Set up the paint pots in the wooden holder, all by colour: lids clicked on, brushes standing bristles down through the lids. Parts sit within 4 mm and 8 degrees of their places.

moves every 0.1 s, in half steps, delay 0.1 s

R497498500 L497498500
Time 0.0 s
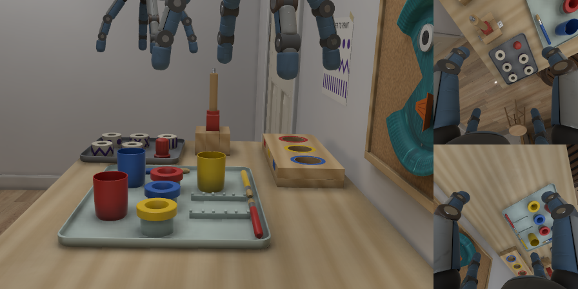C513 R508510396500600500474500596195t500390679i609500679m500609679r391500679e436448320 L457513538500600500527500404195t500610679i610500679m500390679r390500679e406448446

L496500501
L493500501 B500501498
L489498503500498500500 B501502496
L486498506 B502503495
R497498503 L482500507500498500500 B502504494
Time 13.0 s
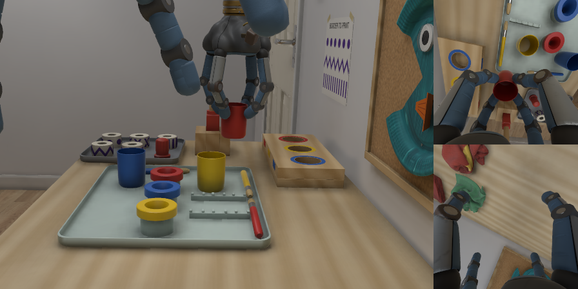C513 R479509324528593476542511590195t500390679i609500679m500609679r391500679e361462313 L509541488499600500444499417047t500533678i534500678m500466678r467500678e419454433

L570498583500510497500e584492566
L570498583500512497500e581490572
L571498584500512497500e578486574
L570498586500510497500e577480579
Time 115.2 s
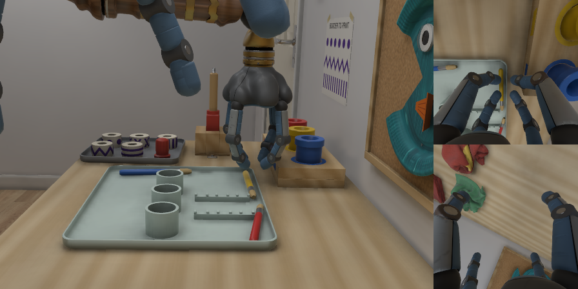C513 R479509324528593476542511590195t500390679i609500679m500609679r391500679e361462313 L516564475500600500568500573036t500528679i528500679m500472679r473500679e414476469

L477524497
L489522500499500501500
L493512501
L489506503
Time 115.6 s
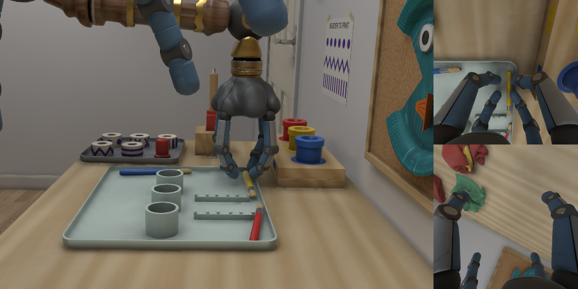C513 R479509324528593476542511590195t500390679i609500679m500609679r391500679e361462313 L512568474500600501569499573035t500527678i528500679m500472679r473500678e409479471

L483504503
L479502504
L482498504
L482496502
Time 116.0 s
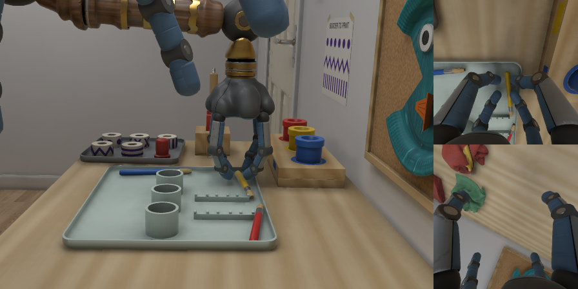C513 R479509324528593476542511590195t500390679i609500679m500609679r391500679e361462313 L509569474500600501569499573036t500528679i528500679m500472679r473500678e406481473

L480498503
L480498503
L483500503
L483500503e492502500
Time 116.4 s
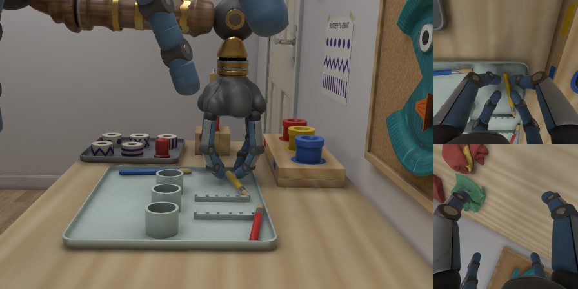C513 R479509324528593476542511590195t500390679i609500679m500609679r391500679e361462313 L505569475500600501569499573036t500528679i528500679m500472679r473500678e402482476

L483500503
L486498503
L494482506r499500501
L506466506
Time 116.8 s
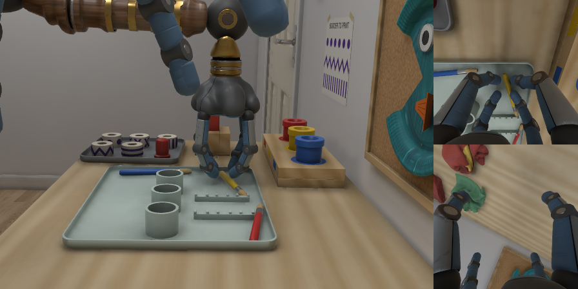C513 R479509324528593476542511590195t500390679i609500679m500609679r391500679e361462313 L502568475500600501569499573036t500528679i528500679m500472679r473500679e399483477

L524466507
L535474510
L526486508
L510494504r501500499
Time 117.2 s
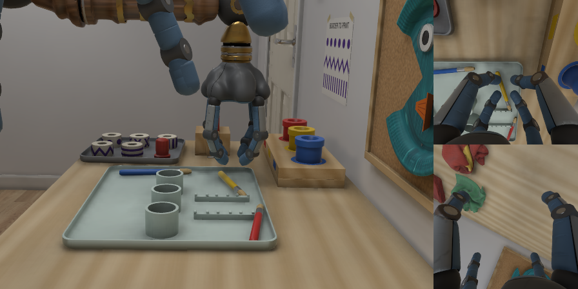C513 R479509324528593476542511590195t500390679i609500679m500609679r391500679e361462313 L508562476500600500569500573036t500528679i528500679m500472679r472500679e403482474

hold
hold
hold
hold
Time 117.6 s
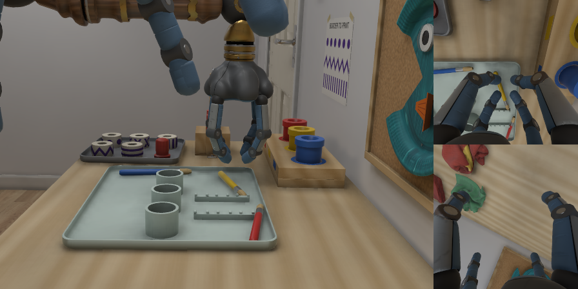C513 R479509324528593476542511590195t500390679i609500679m500609679r391500679e361462313 L508561476500600500569500573036t500528679i528500679m500472679r473500678e404481474

hold
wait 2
L487500499500486500500
L479504496500474500500
L476508496500468500500e484504496
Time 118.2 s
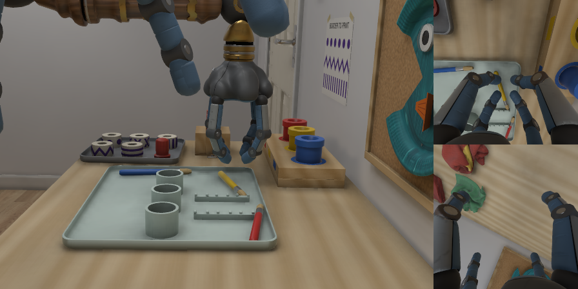C513 R479509324528593476542511590195t500390679i609500679m500609679r391500679e361462313 L508562476500600501565500576036t500528679i528500679m500472679r473500678e403482474

L479512496499466499500e487502493
L486528497499480499500
L492540500499494501500
L494538500
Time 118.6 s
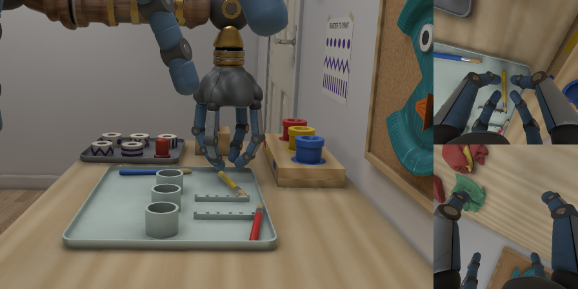C513 R479509324528593476542511590195t500390679i609500679m500609679r391500679e361462313 L504565475501600500548499588036t500528679i528500679m500472679r473500678e399483474

L497526500500500500500
L497512503
hold
Lt500495500i495500500m500504500r504500500
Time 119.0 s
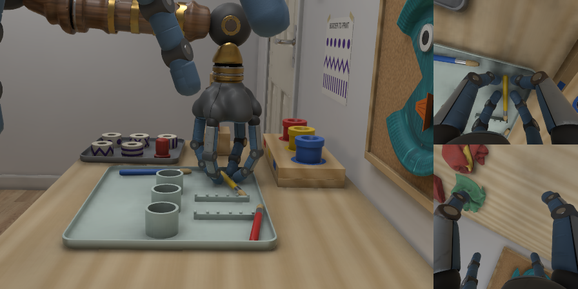C513 R479509324528593476542511590195t500390679i609500679m500609679r391500679e361462313 L503571475500600500547500588036t500528679i527500679m500472679r473500678e400482474

hold
Lt500495500i495500500m500504500r504500500
Lt500495500i495500500m500505500r504500500
Lt500496500i496500500r504500500
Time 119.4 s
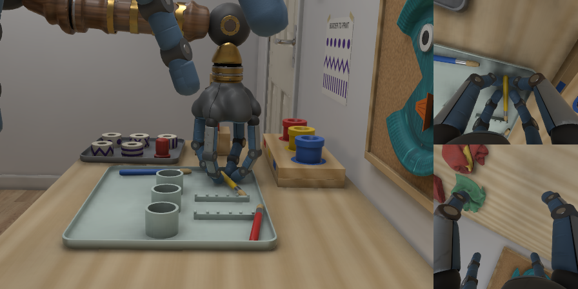C513 R479509324528593476542511590195t500390679i609500679m500609679r391500679e361462313 L503571475500600500547500588027t500523679i523500679m500476679r476500679e400482474

Lm500505500r504500500
L499502501t500498499i497500498m500503498r503500498
Lt500496497i493500496m500505496r505500496
Lm500504497
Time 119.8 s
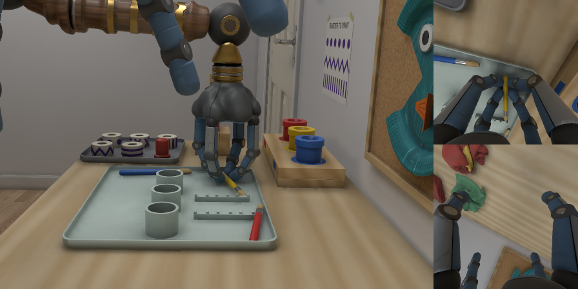C513 R479509324528593476542511590195t500390679i609500679m500609679r391500679e361462313 L503571475500600500547500588019t500519679i520500679m500480679r480500678e400482474

Lt500496498m500504499r504499499
Li495502498r502499500
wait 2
L499500501
L499498501
hold
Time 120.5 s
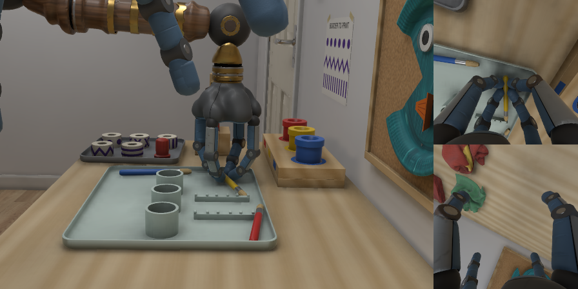C513 R479509324528593476542511590195t500390679i609500679m500609679r391500679e361462313 L503571475500600500547500588015t500518678i517499677m501483677r483501677e400482474

L499496501i496503498m498502498
L497492503
L497488503t500497499i496503498
L499474501m499501500r502499499
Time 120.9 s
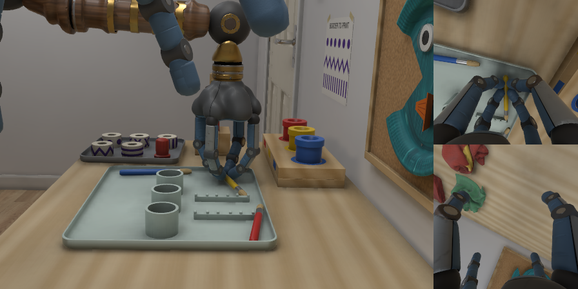C513 R479509324528593476542511590195t500390679i609500679m500609679r391500679e361462313 L503570475500600500547500588013t500517677i516500677m500484676r483501677e400483475

L499462501
L499458501
L499462501i497503498
L499478501
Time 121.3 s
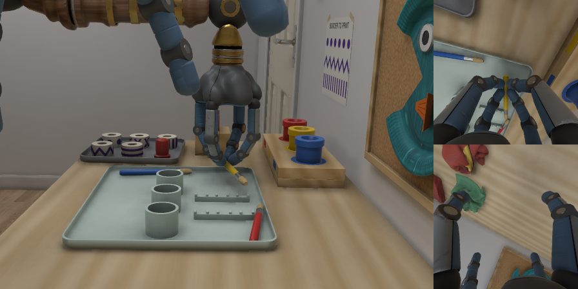C513 R479509324528593476542511590195t500390679i609500679m500609679r391500679e361462313 L503562475500600500547500588013t500516677i516500677m500483677r483501677e399483475

L497494503
L499498504
hold
hold
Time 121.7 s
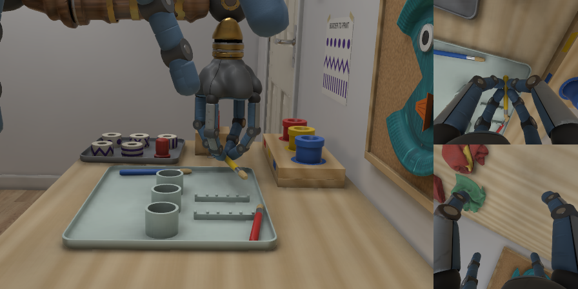C513 R479509324528593476542511590195t500390679i609500679m500609679r391500679e361462313 L503561475500600500547500588013t500516677i516500677m500483677r483501677e399483475

hold
L499498501
L499496501
L499492501
L499486501
L500470503e506496486
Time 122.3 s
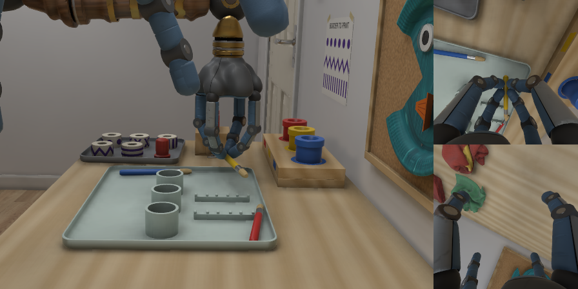C513 R479509324528593476542511590195t500390679i609500679m500609679r391500679e361462313 L503559475500600500547500588013t500516677i516500677m500483677r483501677e399483475

L500452506500502497500e503498489
L507446510503516486500
L514452517508530474500t500497498i497504498m498501499
L517462522514538466500
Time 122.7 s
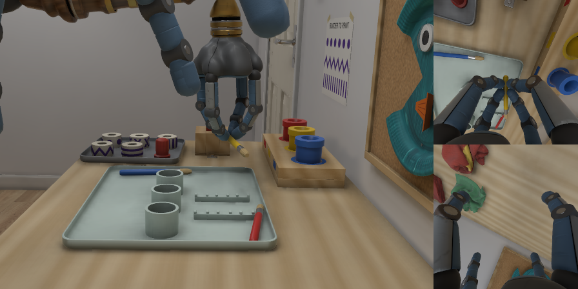C513 R479509324528593476542511590195t500390679i609500679m500609679r391500679e361462313 L505549476508600502554494584013t500516677i516500677m500483677r483501677e396484477

L519470524517544460500
L524472527522548457500
L533470532527548456500
L543468539532546456500
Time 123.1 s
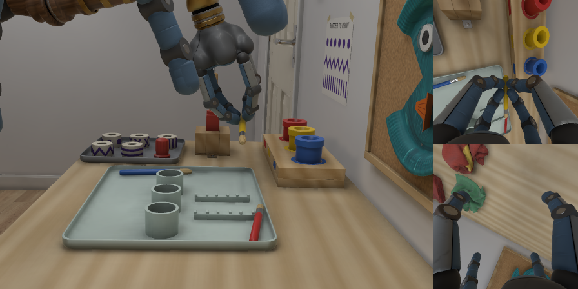C513 R479509324528593476542511590195t500390679i609500679m500609679r391500679e361462313 L511542482539592510573463558013t500516677i516500677m500483677r483501677e385488497

L548466545535544456500
L548466542541542456500e479490592
L544470541545540457500
L541472538548536457500
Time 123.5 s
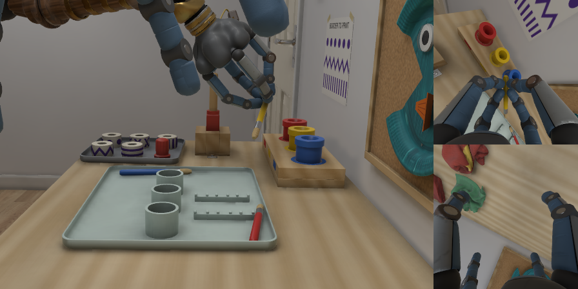C513 R479509324528593476542511590195t500390679i609500679m500609679r391500679e361462313 L523534491569570516568429517013t500516677i516500677m500483677r483501677e378487517

L540472539551532457500
L543472539553526460500
L544472541551520463500
L540478536548516466500e511500500
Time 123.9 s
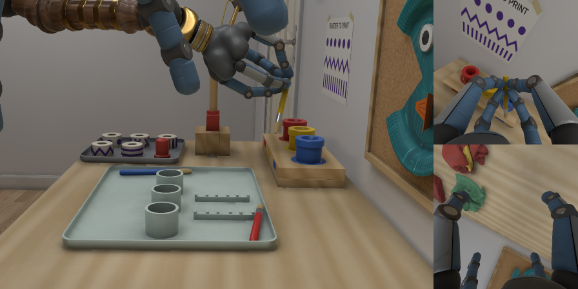C513 R479509325528593476542511590195t500390679i609500679m500609679r391500679e361462313 L534526499590539520544414473013t500516677i516500677m500483677r483501677e377485529

L533486532546512470500e523496508
L528490525542508471500e531496511
L523494522538506476500
L513502515534504477500
